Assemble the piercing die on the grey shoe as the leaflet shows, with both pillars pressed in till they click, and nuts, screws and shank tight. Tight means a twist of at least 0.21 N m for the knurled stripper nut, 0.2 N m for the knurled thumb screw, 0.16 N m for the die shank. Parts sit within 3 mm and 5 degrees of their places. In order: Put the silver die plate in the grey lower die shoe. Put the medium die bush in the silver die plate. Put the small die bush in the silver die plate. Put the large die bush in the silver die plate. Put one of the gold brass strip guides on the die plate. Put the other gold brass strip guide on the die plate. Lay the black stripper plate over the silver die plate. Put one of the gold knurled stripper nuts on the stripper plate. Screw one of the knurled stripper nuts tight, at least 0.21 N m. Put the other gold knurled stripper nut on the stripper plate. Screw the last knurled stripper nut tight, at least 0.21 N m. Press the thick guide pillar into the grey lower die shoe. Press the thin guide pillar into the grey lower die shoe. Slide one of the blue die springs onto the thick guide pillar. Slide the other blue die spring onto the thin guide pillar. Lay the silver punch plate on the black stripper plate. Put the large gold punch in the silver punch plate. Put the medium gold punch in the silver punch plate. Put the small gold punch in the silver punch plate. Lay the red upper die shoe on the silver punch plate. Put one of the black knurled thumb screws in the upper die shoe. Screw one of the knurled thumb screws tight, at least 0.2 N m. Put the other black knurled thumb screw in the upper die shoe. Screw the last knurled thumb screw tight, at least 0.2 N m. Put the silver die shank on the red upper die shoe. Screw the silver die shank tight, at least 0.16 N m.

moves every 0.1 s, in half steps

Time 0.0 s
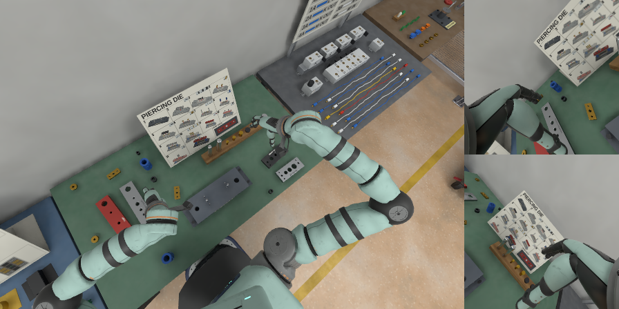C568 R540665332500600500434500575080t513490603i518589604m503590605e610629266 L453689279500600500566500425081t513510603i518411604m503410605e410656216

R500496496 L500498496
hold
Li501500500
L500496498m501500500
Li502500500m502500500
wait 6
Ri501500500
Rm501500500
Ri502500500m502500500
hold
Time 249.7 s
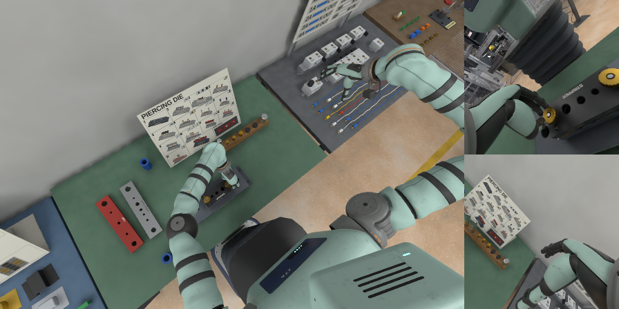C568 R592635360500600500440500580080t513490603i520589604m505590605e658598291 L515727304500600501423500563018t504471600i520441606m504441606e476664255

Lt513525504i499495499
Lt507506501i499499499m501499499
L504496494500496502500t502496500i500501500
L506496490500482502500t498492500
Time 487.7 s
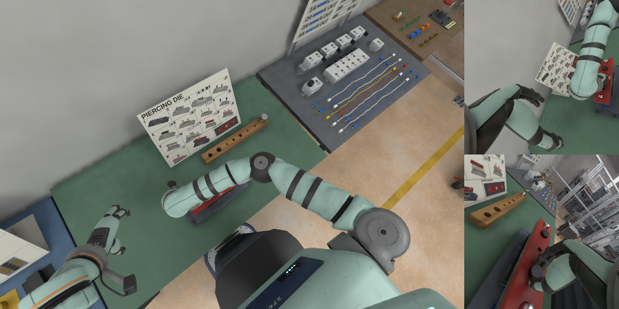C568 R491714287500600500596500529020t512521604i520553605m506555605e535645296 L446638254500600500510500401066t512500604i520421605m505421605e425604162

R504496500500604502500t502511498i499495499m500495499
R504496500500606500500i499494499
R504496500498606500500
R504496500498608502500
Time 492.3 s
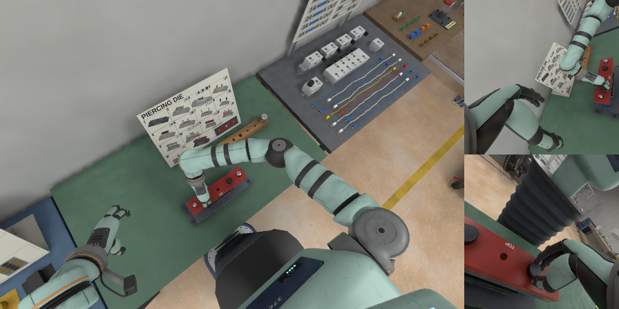C568 R490714286500600500527500404016t508526604i521556605m506553605e548646308 L447638254500600500510500401066t512500604i520421605m505421605e425604162

R504498504500540500500m499484492
R506496504500540500500e532494522
R508496504500540500500
R508496504500538500500t513528488
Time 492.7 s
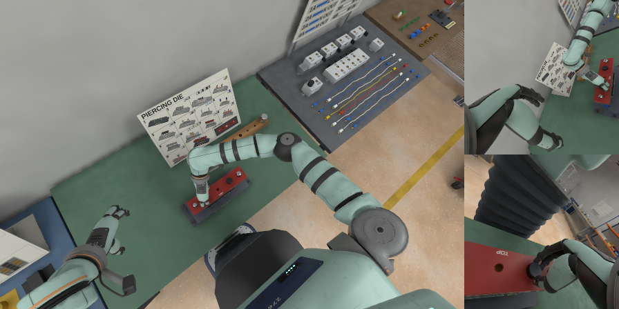C568 R490714287500600499498499400013t505527603i523554605m507553605e555646313 L446638254500600500510500401066t512500604i520421605m505421605e425604162

R508496502500532502500t515527488m498483492
R508496502502518502500t517527487i495483493
R508496502502506500500
Rt518528487i494482493m496483491
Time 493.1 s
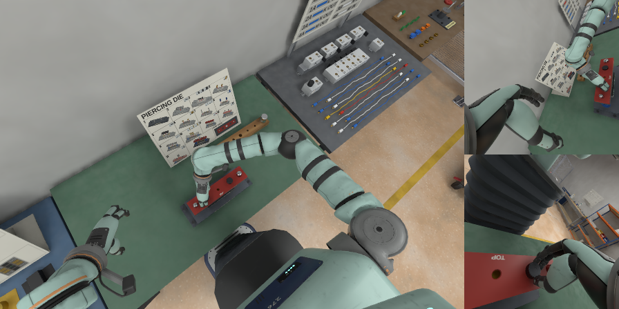C568 R490714286500600500487500401013t506528603i522554605m509553605e559646315 L446638254500600500510500401066t512500604i520421605m505421605e425604162

R508496502500502500500t510527488i495485495m495486493
R506496500500500500500
hold
Rt511526488i497481494m499488495
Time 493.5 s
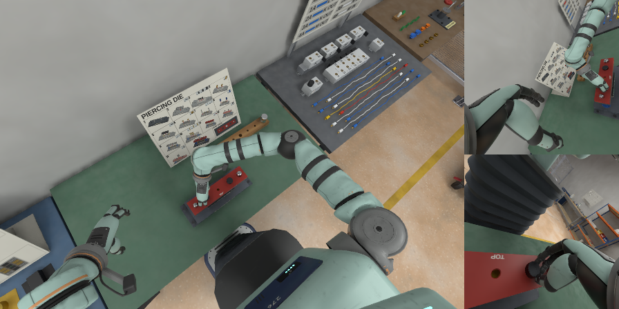C568 R490714287500600499486499401006t504532602i520555606m504547603e559646315 L446638254500600500510500401066t512500604i520421605m505421605e425604162

hold
hold
Rt511521491i498483494m501494497
Rt509507498i499492497m501503500
